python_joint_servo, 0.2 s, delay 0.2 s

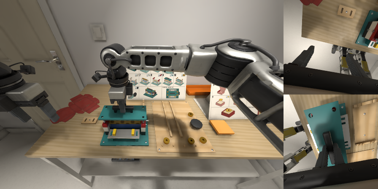R joints 101 0 -93 81 -79 89 -9, 411 77 154, 0 0 -100, 100 -1 0, 16. L joints 104 81 -85 123 102 -104 44, 329 335 191, 0 0 -100, 1 -100 0, 87. Torso joints 359. Base. Head 0 37. Camera 127 0 441, 80 0 -61, 0 -100 0
right.servo_j([1.761, 0.002, -1.617, 1.409, -1.376, 1.559, -0.157])
right.gripper.move(0.016)
left.servo_j([1.811, 1.417, -1.484, 2.152, 1.780, -1.817, 0.769])
left.gripper.move(0.087)
torso.move(0.359)
base.move(0.000, 0.000, 0.000)
head.move(-0.001, 0.650)

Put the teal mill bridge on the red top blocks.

right.servo_j([1.757, 0.007, -1.620, 1.415, -1.381, 1.554, -0.156])
right.gripper.move(0.000)
head.move(-0.004, 0.651)
